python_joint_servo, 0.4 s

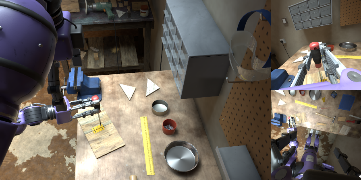R joints 129 47 -65 80 -56 115 -107, 414 3 624, 0 0 -100, 0 -100 0, 128. L joints -19 13 1 136 -22 -33 -143, 428 322 183, 96 26 -13, 26 -96 4, 31. Torso joints 551. Camera 526 -419 1042, 8 68 -73, 99 -11 0
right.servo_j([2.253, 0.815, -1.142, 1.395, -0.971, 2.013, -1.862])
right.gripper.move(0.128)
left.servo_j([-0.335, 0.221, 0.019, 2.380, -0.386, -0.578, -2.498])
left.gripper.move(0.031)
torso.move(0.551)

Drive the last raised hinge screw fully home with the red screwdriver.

right.servo_j([2.252, 0.809, -1.143, 1.388, -0.973, 2.012, -1.864])
left.servo_j([-0.369, 0.402, 0.027, 2.356, -0.261, -0.520, -2.439])
left.gripper.move(0.000)
